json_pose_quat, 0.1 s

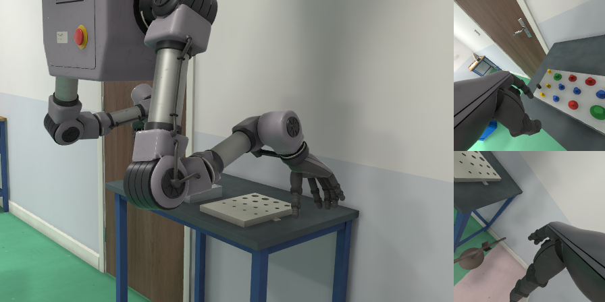R 335 -329 158, 1 -19 -98, 100 8 -1, 96, tips 15 -12 123, 26 105 124, 5 106 125, -16 106 122, -40 102 103. L 449 499 163, 0 0 -100, -52 -85 0, 29, tips 15 -16 124, 23 -77 126, 5 -43 74, -11 -40 66, -27 -38 59. Base. Camera -593 -1024 500, 68 71 -18, 73 -68 3
{"right": {"position": [0.335, -0.329, 0.158], "rotation": [0.067, 0.673, 0.733, -0.067], "gripper": 0.096, "thumb": [0.015, -0.012, 0.123], "index": [0.026, 0.105, 0.124], "middle": [0.005, 0.106, 0.125], "ring": [-0.016, 0.106, 0.122], "little": [-0.040, 0.102, 0.103]}, "left": {"position": [0.449, 0.499, 0.163], "rotation": [0.000, -0.962, 0.272, 0.000], "gripper": 0.029, "thumb": [0.015, -0.016, 0.124], "index": [0.023, -0.077, 0.126], "middle": [0.005, -0.043, 0.074], "ring": [-0.011, -0.040, 0.066], "little": [-0.027, -0.038, 0.059]}, "base": [0.000, 0.000, 0.000]}

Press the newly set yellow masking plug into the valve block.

{"done": true}
